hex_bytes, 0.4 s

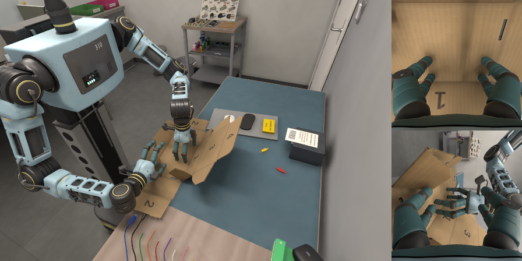R -172 585 518, 31 21 93, 6 -98 20, 83, tips 19 -50 131, 19 50 131, -19 50 131, -19 -50 131. L -78 651 595, 0 100 0, 35 0 94, 84, tips 19 50 131, 19 -50 131, -19 -51 131, -19 50 131. Base. Camera 1467, -4 67 74, 100 6 0

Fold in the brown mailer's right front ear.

7C977A67B7FE7D880840480080080080080080080080080080080080080080080080080080045D800800800800800800800800800800800800800800800
